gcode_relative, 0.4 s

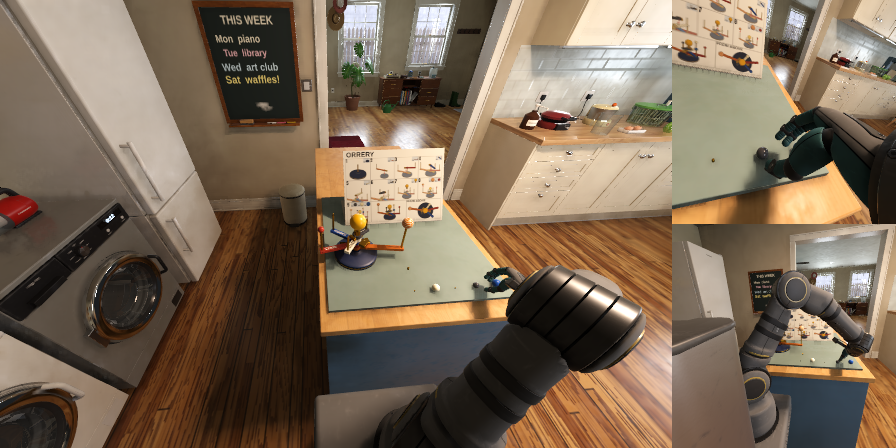R 389 -340 916, 36 34 -87, 80 -60 9, 29, tips 12 18 104, 20 60 105, 6 61 105. Base. Head -5 39. Camera 24 151 1479, 77 -7 -63, -9 -100 0

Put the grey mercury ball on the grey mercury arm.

G91 G1 X16.2 Y9.9 Z-17.2 A0.0 B0.0 C0.0 S23.7
M100 (thumb) 0.9 4.8 -0.5
M100 (index) 0.3 -3.7 0.3
M100 (middle) 0.0 -1.6 -0.5
